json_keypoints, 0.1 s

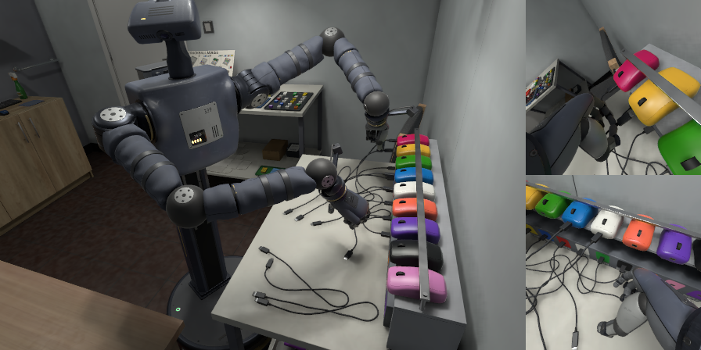R 515 193 92, -42 25 -87, 82 52 -25, 50, tips 15 2 124, 15 91 125, 6 43 74, -10 40 66, -21 39 59. L 408 512 134, 7 -6 -100, 46 -88 8, 0, tips 17 -38 107, 19 -51 108, 6 -45 62, -10 -43 55, -22 -42 51. Base. Camera 947 -409 672, -69 51 -51, 63 77 -8
{"right": {"points": [565.7, 163.8, 196.4, 486.5, 175.2, 100.4, 543.5, 211.5, 83.1], "thumb": [15.2, 2.3, 124.4], "index": [15.4, 90.8, 125.1], "middle": [6.0, 43.4, 74.4], "ring": [-10.1, 40.3, 66.2], "little": [-21.0, 38.8, 59.3]}, "left": {"points": [399.3, 518.7, 253.9, 412.7, 503.3, 135.2, 403.5, 520.9, 133.6], "thumb": [16.7, -38.2, 106.5], "index": [19.1, -51.3, 108.2], "middle": [6.3, -44.7, 62.5], "ring": [-10.3, -43.5, 55.4], "little": [-22.0, -41.9, 50.6]}, "base": [0.0, 0.0, 0.000]}

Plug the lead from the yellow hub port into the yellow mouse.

{"right": {"points": [565.8, 163.7, 196.5, 486.5, 175.0, 100.5, 543.6, 211.5, 83.1], "thumb": [15.0, 2.6, 124.5], "index": [15.5, 90.4, 125.1], "middle": [6.0, 43.4, 74.5], "ring": [-10.2, 40.4, 66.8], "little": [-20.7, 38.8, 59.4]}, "left": {"points": [401.6, 519.2, 253.7, 414.0, 504.0, 134.9, 404.8, 521.8, 133.4], "thumb": [18.8, -47.4, 101.4], "index": [21.2, -42.3, 102.2], "middle": [6.3, -45.0, 63.2], "ring": [-10.6, -43.0, 55.7], "little": [-21.6, -41.9, 50.7]}}
